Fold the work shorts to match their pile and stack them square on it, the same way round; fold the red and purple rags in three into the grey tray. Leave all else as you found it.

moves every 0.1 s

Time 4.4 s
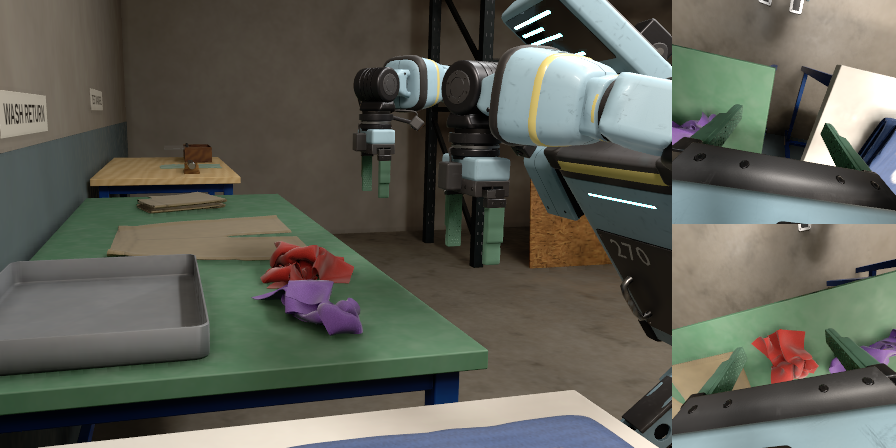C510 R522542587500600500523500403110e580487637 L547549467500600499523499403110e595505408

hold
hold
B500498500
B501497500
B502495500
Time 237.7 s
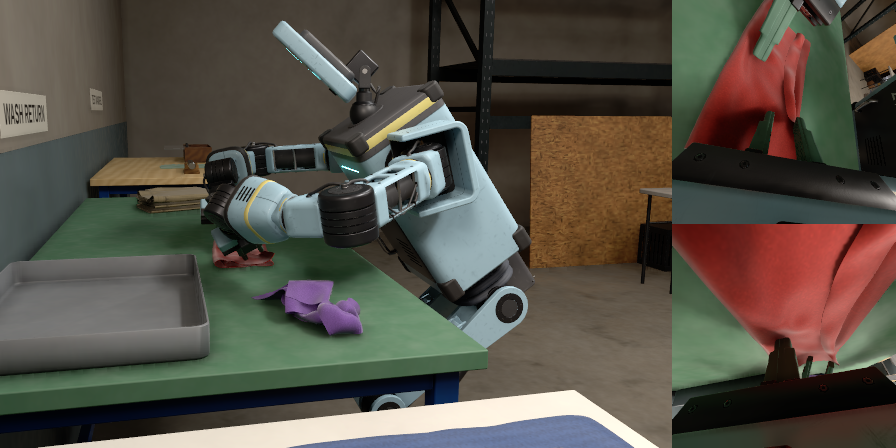C510 R436582637514580441597500523000e440537744 L454581618513561578587455520023e507544527

R498488513 L496491503493502506500
R498489515501501500500 L495492504493501506495
R499493517503501500500 L494496505492501506500
R500498517504500500500 L493499506491502508494
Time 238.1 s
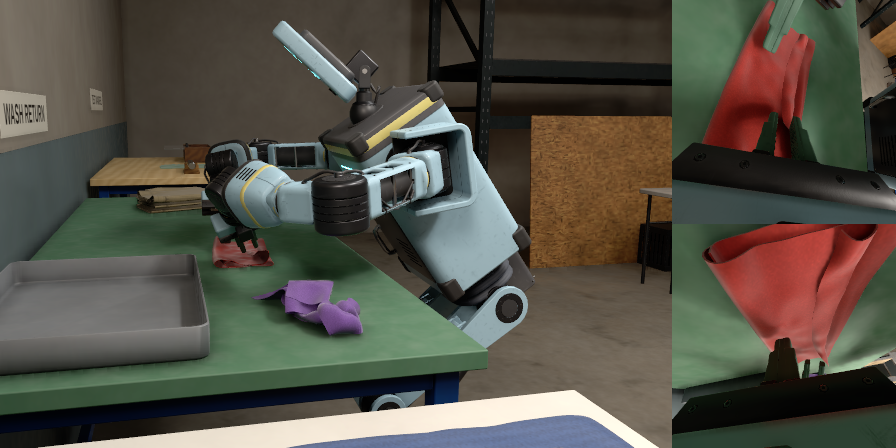C510 R435578643514581444597499522000e441535750 L452578620509570571591466522013e503540528

R501500518505500501500 L492501508490502508500
R503500520505500501500 L491501510490502508496
R504500520505500501500e505491512 L491501511490502508500
R503500518505500501500 L491502511489502509493
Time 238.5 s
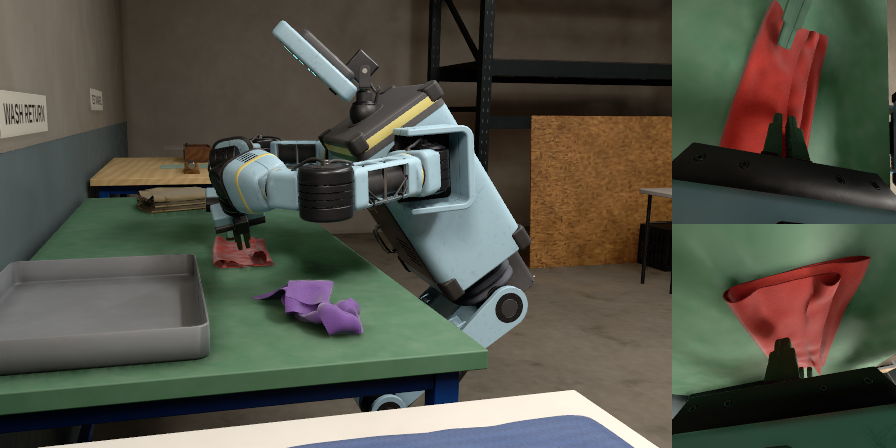C510 R436578651512585449598499522000e443532755 L448579624503579561595479523007e497535532

R503500514505500501500 L493503510490501509500
R503501511505500501500 L495503508490501508500
R503502507504499501500 L497504507492501506500
R502505504504499501500 L498506506494500503500
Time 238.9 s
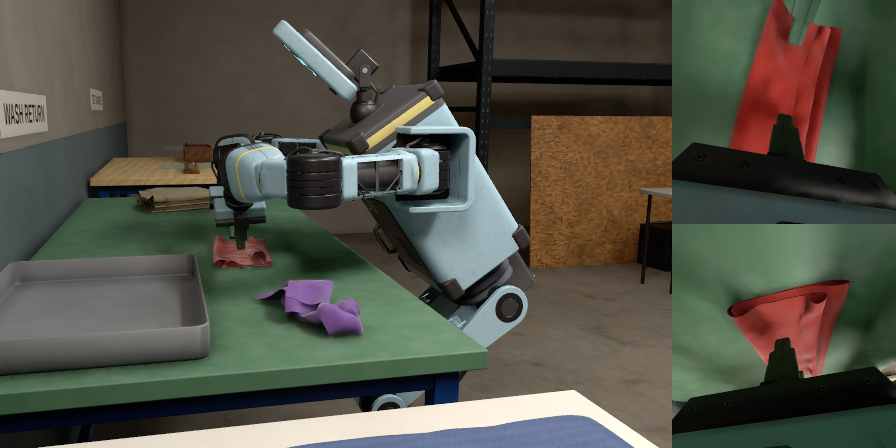C510 R438579656511589455597499523000e444530756 L446581628494587548597494523000e492531536

R501508503503500501500 L499509505496500502500
R501510502502500501500 L499509504496500502500
R501510502502500500500 L499509504495500502500
R501508501502500500500 L499507503496500502500
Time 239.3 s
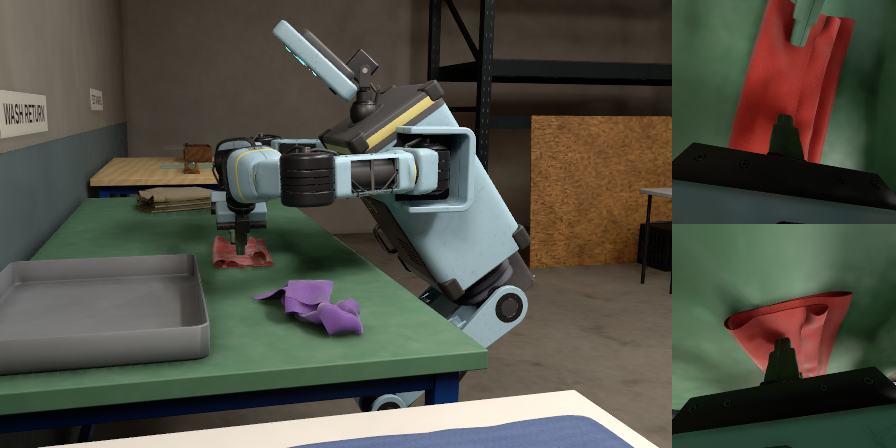C510 R438583657511590458597499523000e444531756 L445584630491590542597499523000e489530539

L500504501498500501500
hold
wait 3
R500501500 L500501500
R500502500 L500502500
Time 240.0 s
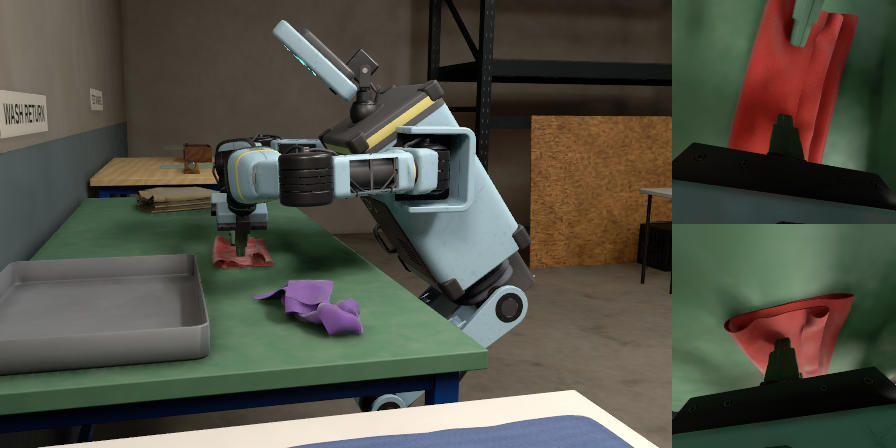C510 R438584657510591459597499523000e444531755 L446585630490591541597500523000e488530540

R500503500500500501500
L500503500499501500500
hold
R500503500 L500503500500500500500
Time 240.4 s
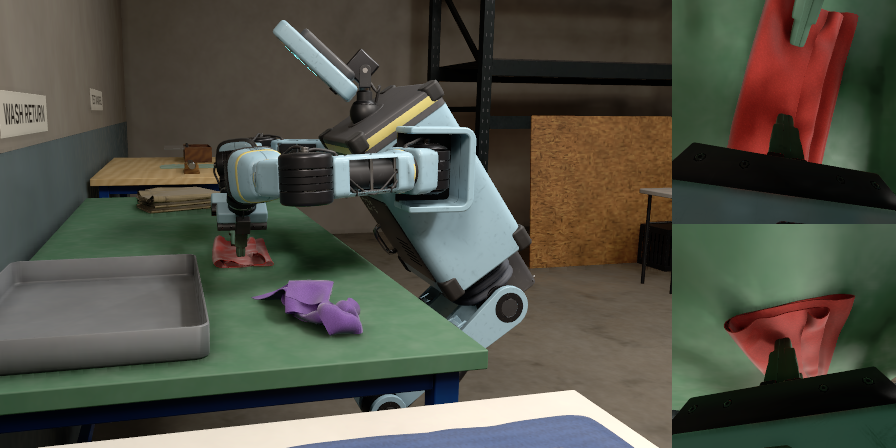C510 R438584657509591459597500523000e444531756 L445585630490591541597500522000e488530540

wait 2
R501504500
R502504500501500499500
R503503501501500498510 L500503500500500499500
R503503501501500498507
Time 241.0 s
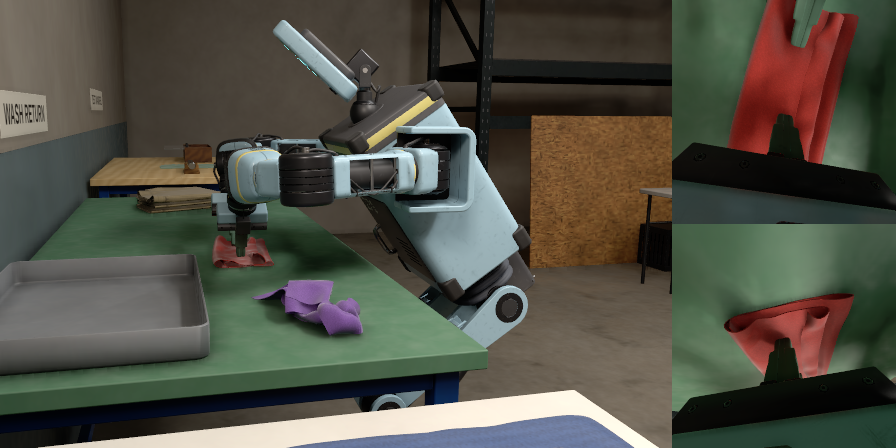C510 R439584657510591459597499522000e444531755 L445585630490591541597500523000e488530540

R504503501500500499510 L500503500500500499500
R503503501 L501503501
R503502501500500500510 L502503501500500499510
R503502501 L503503501500500499507
